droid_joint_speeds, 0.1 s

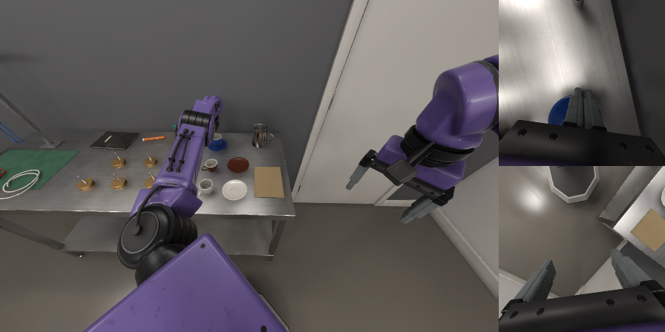R joints 147 10 61 89 116 100 -151, 424 12 324, 0 0 -100, 0 100 0, 94. L joints 106 42 -24 33 13 -71 -92, 462 764 59, -12 32 -94, 94 35 0, 6. Torso joints 747. Camera 106 59 614, 48 50 -73, 72 -69 0

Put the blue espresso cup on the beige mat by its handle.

[0.00, -0.01, 0.00, -0.01, 0.00, 0.00, 0.00, 0.00, 0.39, -0.12, -0.17, 0.28, -0.08, -0.05, 0.05, 1.00, 0.000]
